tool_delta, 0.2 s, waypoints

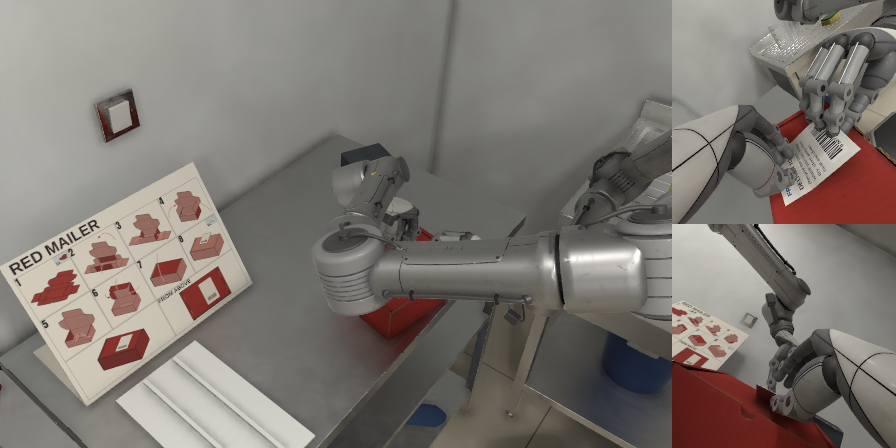R 204 884 937, -77 52 37, -42 -85 32, 18, tips 16 33 134, 25 68 135, 6 67 135, -12 68 132. L 147 903 1002, 7 99 -7, -76 0 -65, 12, tips 16 -37 133, 24 -66 135, 7 -65 133, -11 -68 131. Base. Camera 1001, 0 64 77, 100 -1 0

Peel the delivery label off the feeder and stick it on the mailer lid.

R502500497500500500499t501502499i500499500m500500500r500500500 L500501508500501500501t499501500i500500500m500498502r500499500 B500500500
